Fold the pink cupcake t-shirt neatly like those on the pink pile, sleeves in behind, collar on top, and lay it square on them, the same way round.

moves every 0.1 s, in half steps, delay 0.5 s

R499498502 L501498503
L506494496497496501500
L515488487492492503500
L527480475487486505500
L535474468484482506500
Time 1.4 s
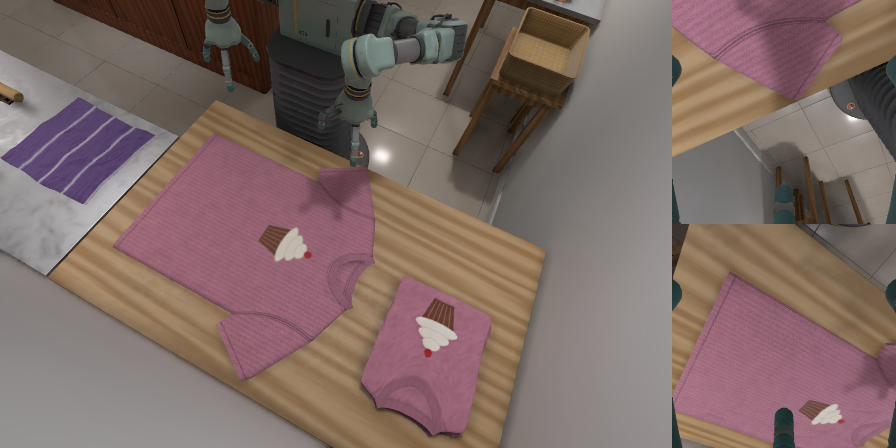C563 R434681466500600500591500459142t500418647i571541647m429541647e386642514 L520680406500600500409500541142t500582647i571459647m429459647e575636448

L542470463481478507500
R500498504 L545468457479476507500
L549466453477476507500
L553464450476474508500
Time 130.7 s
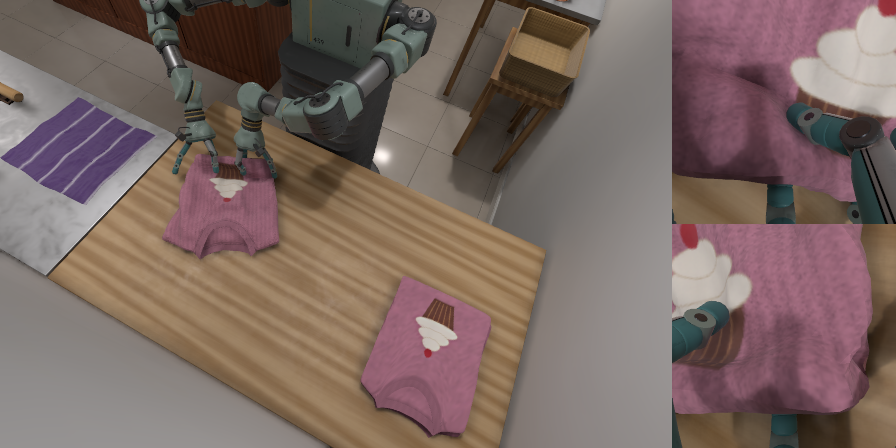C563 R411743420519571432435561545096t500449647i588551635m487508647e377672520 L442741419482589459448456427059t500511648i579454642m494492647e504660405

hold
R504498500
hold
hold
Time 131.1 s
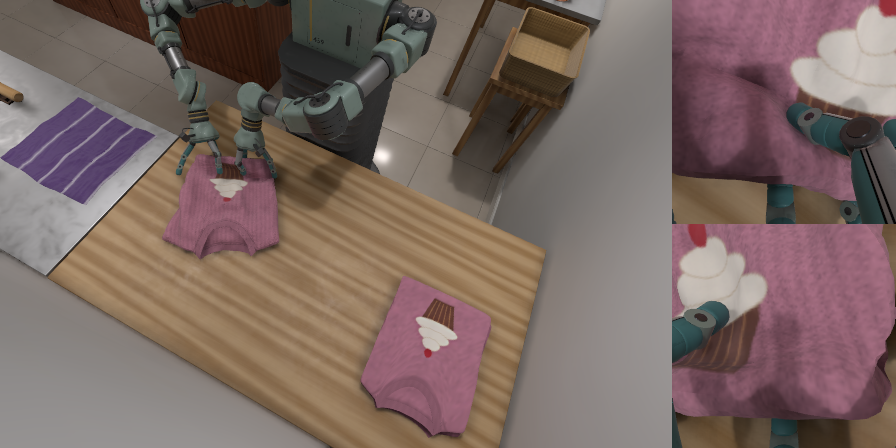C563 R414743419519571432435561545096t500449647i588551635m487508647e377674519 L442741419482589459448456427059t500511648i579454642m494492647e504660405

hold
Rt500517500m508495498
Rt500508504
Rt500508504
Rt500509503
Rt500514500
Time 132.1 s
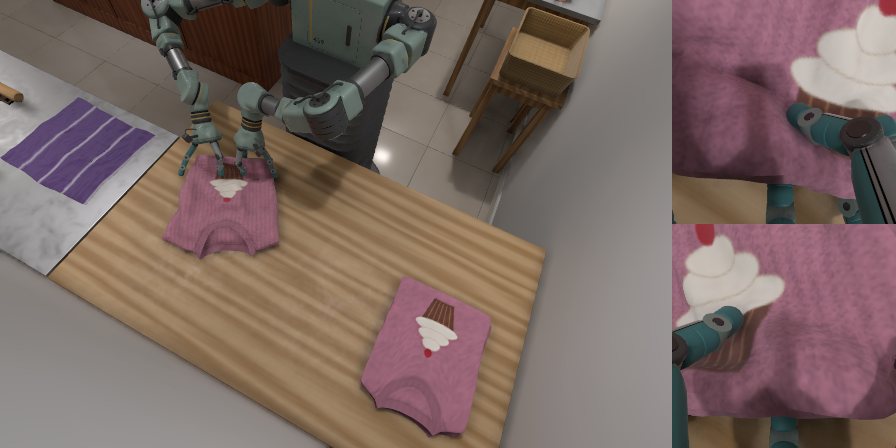C563 R416743419519571432435561545083t500461651i588551635m494503645e378675518 L442741419482589459448456427059t500511648i579454642m494492647e504660405

Rt500513496
hold
hold
hold
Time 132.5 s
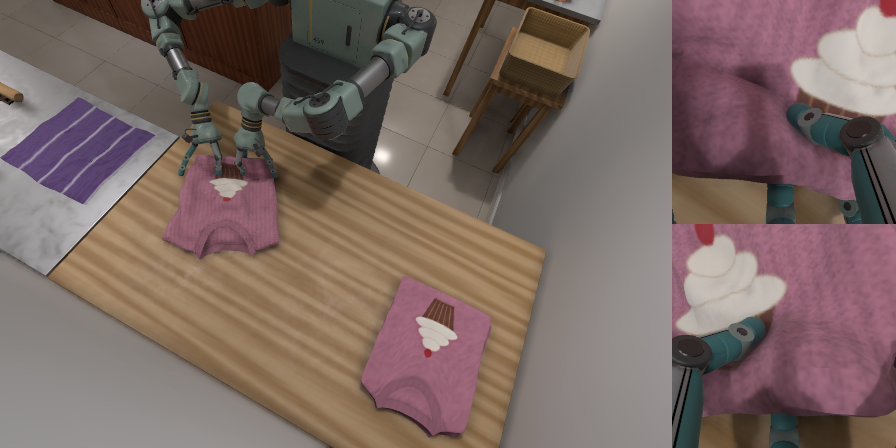C563 R416743419519571432435561545071t500478650i588551635m495503645e378675518 L442741419482589459448456427059t500511648i579454642m494492647e504660405

hold
R504488497502500501500 L504490497
R503480495503500499500 L503484493500498500500
R503470488504500500500 L503474488
R502466486505502498500 L502468486
R502460481507502499500 L502462483500498500500
R503454479507502499500 L503458479501496498500
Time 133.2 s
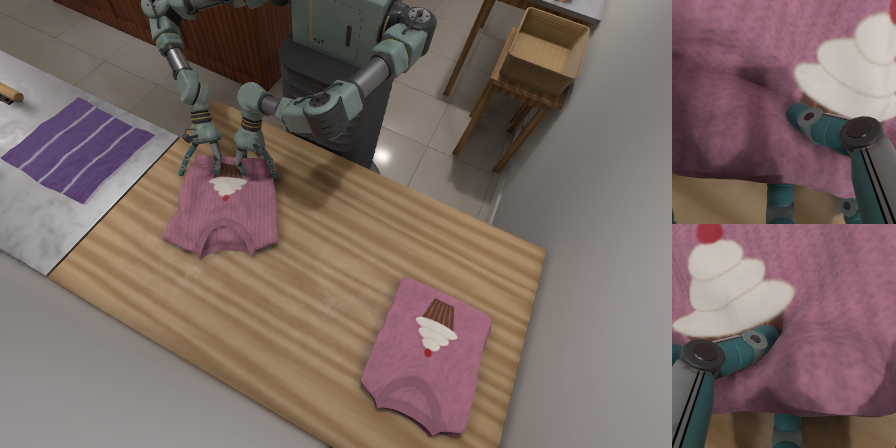C563 R416743419519571432435561545067t500487648i588551635m495507646e378675518 L442741419482589459448456427059t500511648i579454642m494492647e504660405

R502448477507502499500 L502452477
R503444475508502497500 L503448475499496497500
R504440473510502498500e497460465 L501442474
R503436470510502498500e499452457 L501440474499496497500
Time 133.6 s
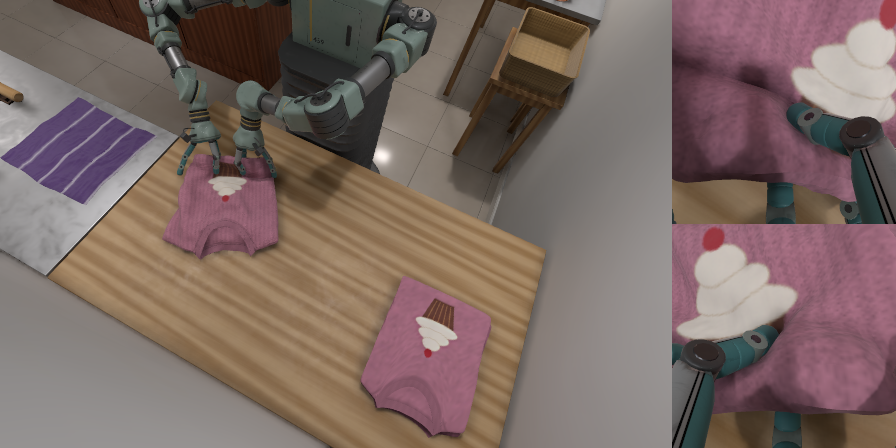C563 R416739417519572434436560547067t500487648i588551635m495507646e377672515 L442738417482589459449456427059t500511648i579454642m494492647e505657404

R503432470510502498500e499454460 L502434472
R501428470511502496500 L503432470501494498500
R504424469512502497500 L501428470
R504422469512502497500 L503426470499494497500
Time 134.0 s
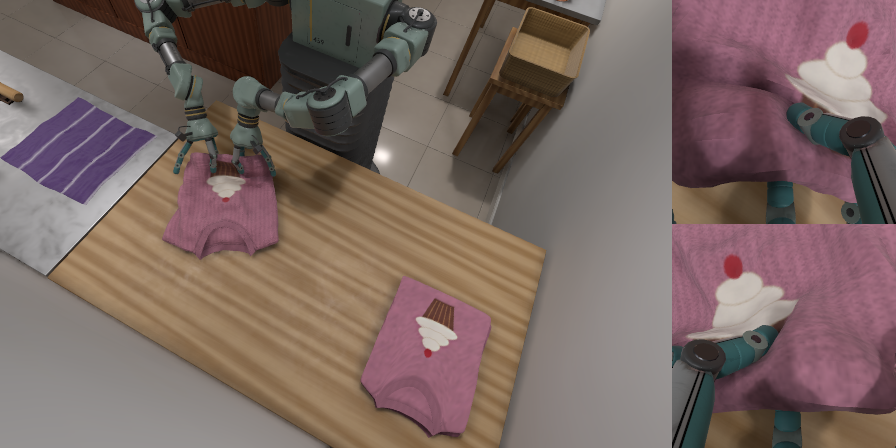C563 R416732413519575437437559551067t500487648i588551635m495507646e377667511 L442731413484590458450456425059t500511648i579454642m494492647e507651403

R502420468511502496500 L503424470
R502418468509502495500 L503420470498496499500
R501416470509502495500 L502420472498496499500
R503416470509502495500 L501418474498496499500
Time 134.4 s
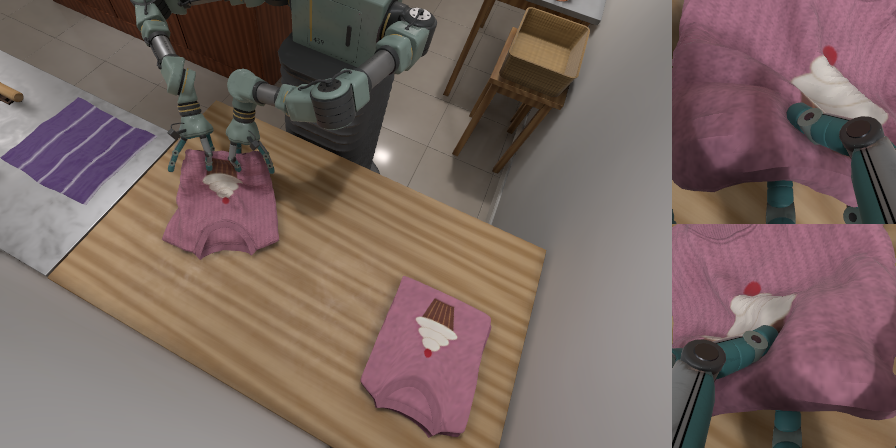C563 R416723409520578441438557554067t500487648i588551635m495508646e376661506 L442722409486590458450457425059t500511648i579454642m494492647e509646402

R502414472509502495500 L500416473498496499500
R503414470509502495500 L501416474498496499500
R501414471509502495500 L501416474498496499500
R503416470509502495500 L501416474498496499500
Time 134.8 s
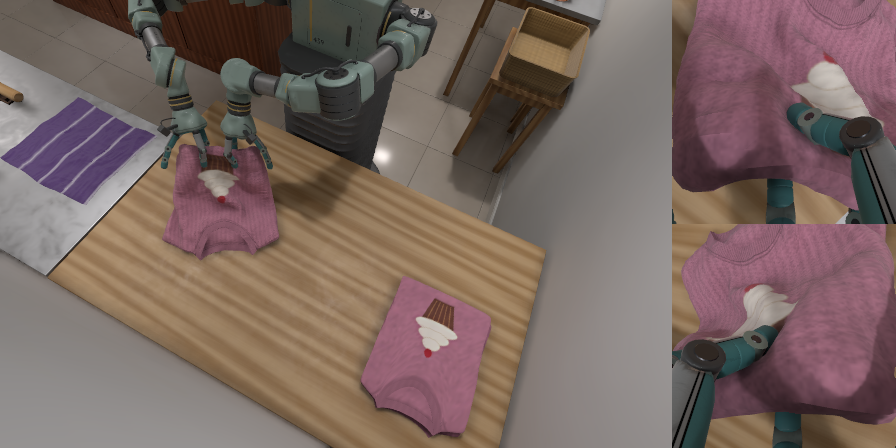C563 R416711403521581446440555559067t500487648i588551635m495508646e377654500 L442710404488590457452457423059t500511648i579454642m494492647e511638401

R503418470509502495500 L504418473498496499500
R505420471508502497500 L504420473498496499500
R505422471506502496500 L506422474498496499500
R507424472505500498500 L506424474498496499500
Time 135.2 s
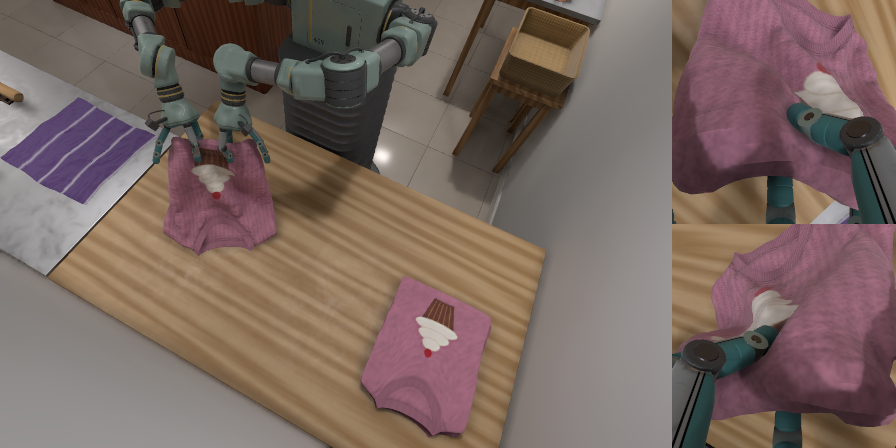C563 R416697399523583449442553562067t500487648i588551635m495508646e379647495 L442697399489589457453457423059t500511648i579454642m494492647e513629402

R508428470 L508428475497496501500
R509432471 L508432475
R509436471501498498500 L510436474497496501500
R509440471 L510440476
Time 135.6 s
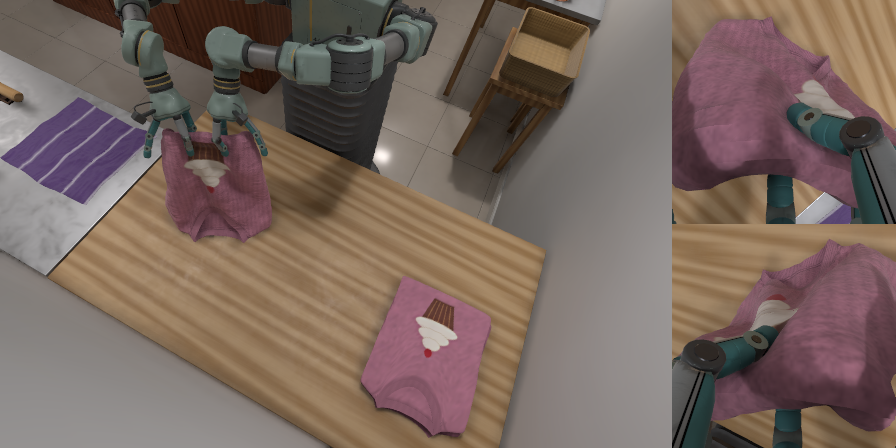C563 R416685394524585454444551565067t500487648i588551635m495508646e382639489 L442684395491589456455456422059t500511648i579454642m494492647e515621403

R510444474 L510446478
R509448478 L510450478496498500500
R510454480500498500500 L510454480
R509458482 L511458483
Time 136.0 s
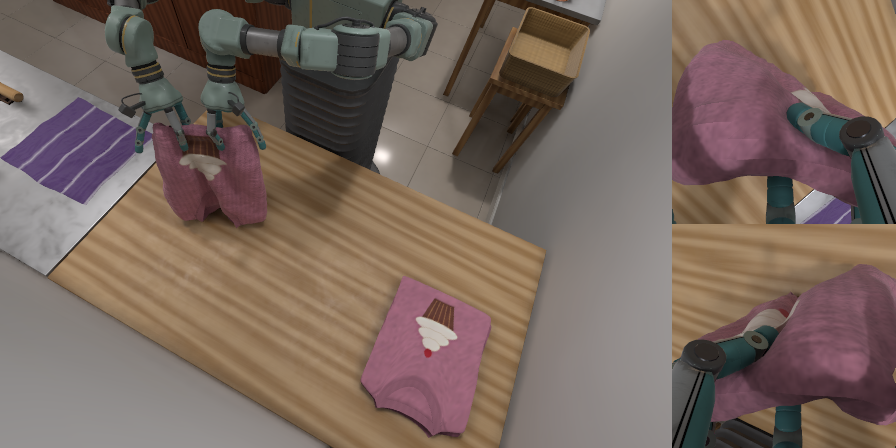C563 R417673389525586456445550567067t500487648i588551635m495508646e386633483 L442673391492589455456456422059t500511648i579454642m494492647e517614405

R508464484 L509464486498498499500
R507470486 L508470488
R506478492500500500500
hold
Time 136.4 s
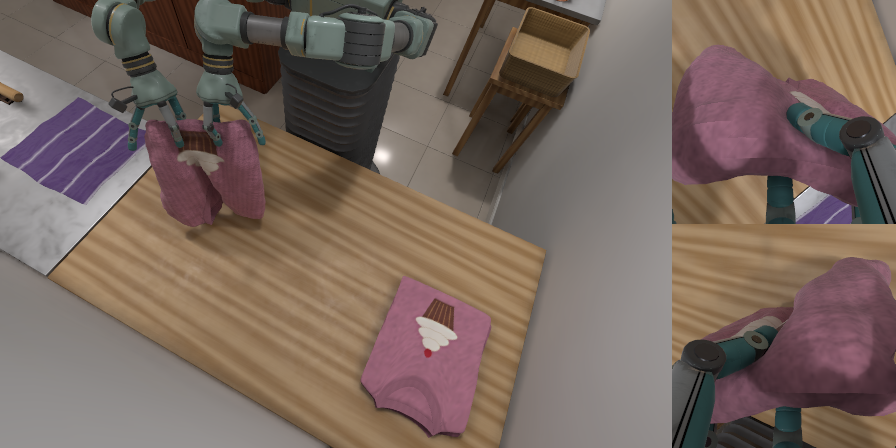C563 R418664384526586456445551566067t500487648i588551635m495508646e391627477 L443663386493588453458455421059t500511648i579454642m494492647e519609407

hold
hold
hold
hold
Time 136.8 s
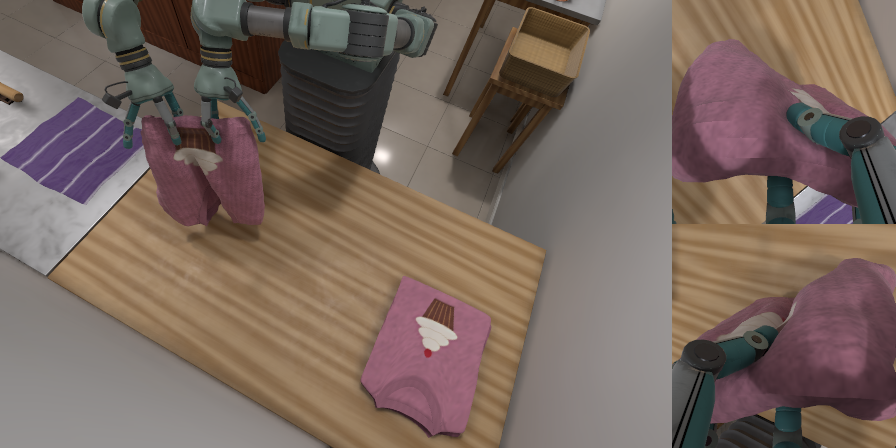C563 R419659381527586457444550566067t500487648i588551635m495508646e393625475 L444658384493588452458454422059t500511648i579454642m494492647e519607408

hold
hold
hold
hold
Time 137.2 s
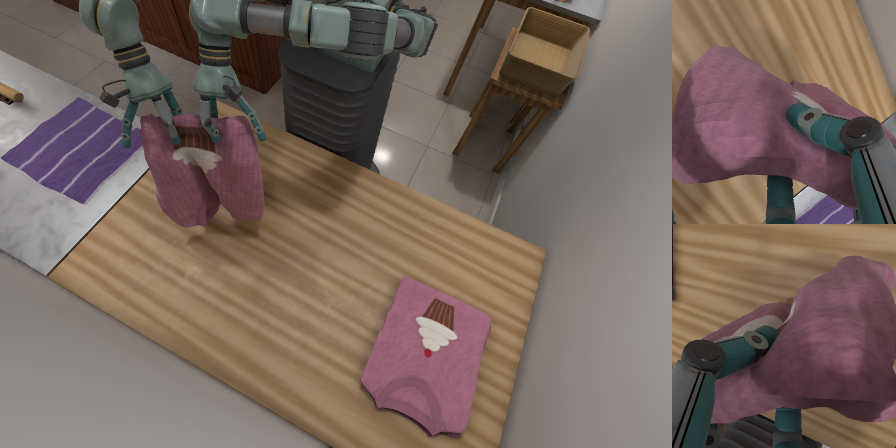C563 R419658381527586457444550566067t500487648i588551635m495508646e394624474 L444657383494588452458454422059t500511648i579454642m494492647e519606408

hold
hold
hold
hold
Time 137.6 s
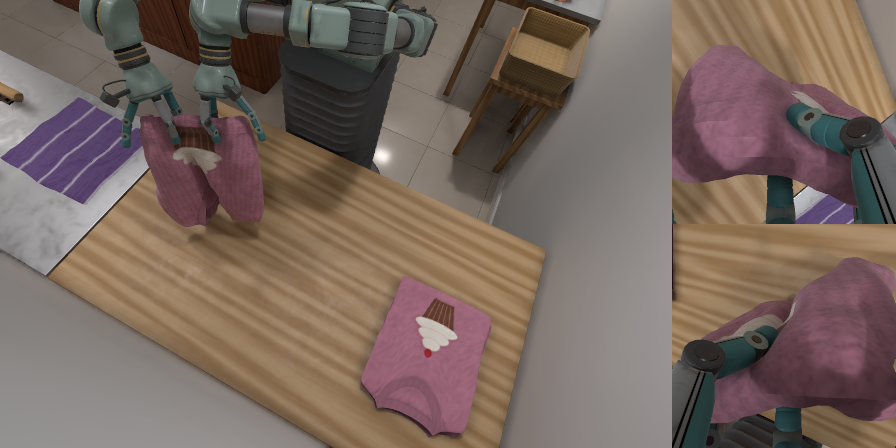C563 R419658381527586457444550566067t500487648i588551635m495508646e394624474 L444657383493588452458454422059t500511648i579454642m494492647e519606408

hold
hold
hold
hold
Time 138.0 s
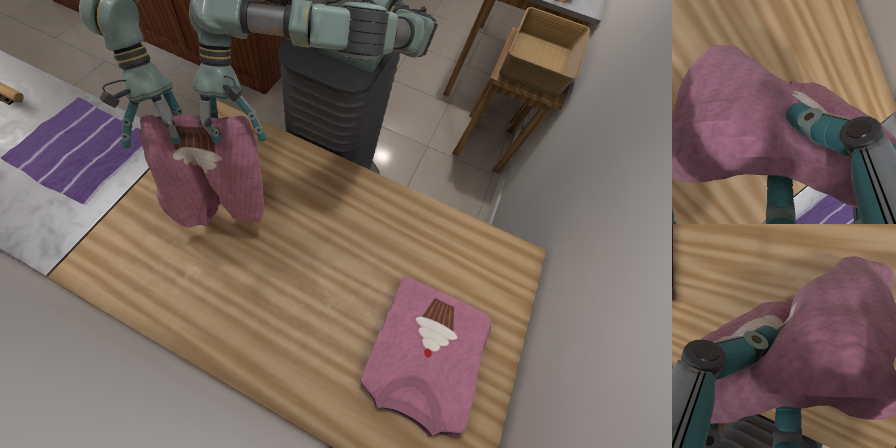C563 R419658381527586457444550566067t500487648i588551635m495508646e394624474 L444657383493588452458454422059t500511648i579454642m494492647e519606408

hold
R501498498 L502498496497502501500
R499500493497502501500 L498500490
R493504483493506501500 L493504479493506501500
R488508474488508501500 L489506468488508501500
R482510464484510501500 L482510456484510501500
R478512458482512500500 L478512445481512502500
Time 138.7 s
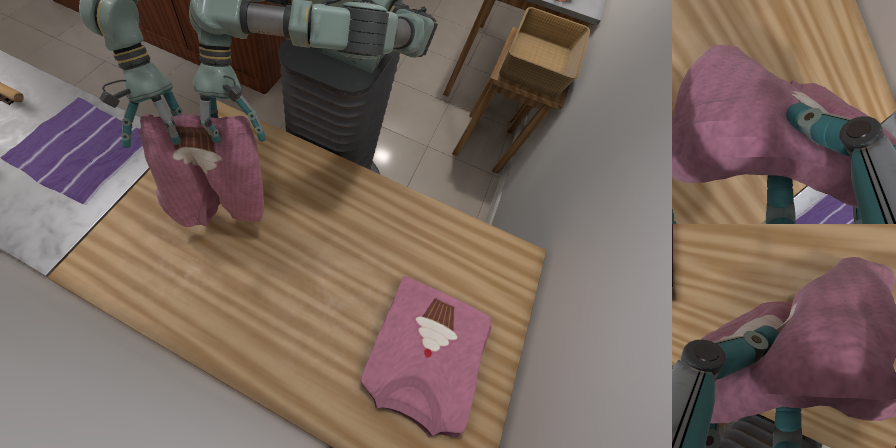C563 R419658380527586457444551566067t500487648i588551635m495508646e394624474 L444657383493588452458454422059t500511648i579454642m494492647e519606408

R474516452479516501500 L473516436479514501500
R472518449477518502500 L471518431479516501500
R470520443477518502500 L471518426477518502500
R468518442475518501500 L469520425477518502500
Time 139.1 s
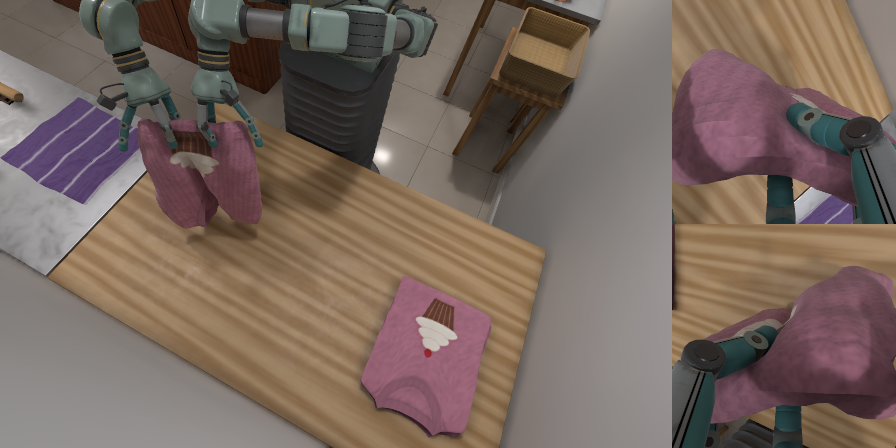C563 R417659377525584452446554565067t500487648i588551635m495508646e393626473 L442659378491585448455450426059t500511648i579454642m494492647e518608408

R469518440475518501500 L470518423474518503500
R470518443474518503500 L469520425474518503500
R472518447477516502500e510530480 L471518431477518502500
R472516451479516503500e511528477 L473516436479516503500
